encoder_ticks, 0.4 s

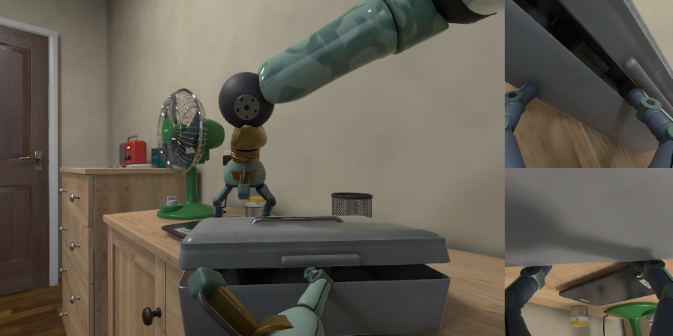R joints -25 125 21 116 81 -59 -3, 426 -312 878, 35 -25 -90, 58 81 0, 51, tips 0 -30 97, 0 31 97. L joints 62 -5 -107 115 -32 -77 -142, 266 -228 842, 68 -73 -9, -48 -53 70, 60, tips 0 33 97, 0 -38 97. Torso joints 255. Head -40 0. Camera 106 -60 955, 76 -64 0, -64 -76 0
1767,3466,2283,3369,2974,1381,2019,51,0,-30,97,0,31,97,2753,1995,835,3357,1684,1173,436,60,0,33,97,0,-38,97,255,1591,2049

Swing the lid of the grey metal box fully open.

1767,3466,2282,3366,2978,1381,2013,7,0,-9,93,0,1,89,2716,1945,840,3332,1648,1059,404,69,0,36,96,0,-37,98,254,1591,2049
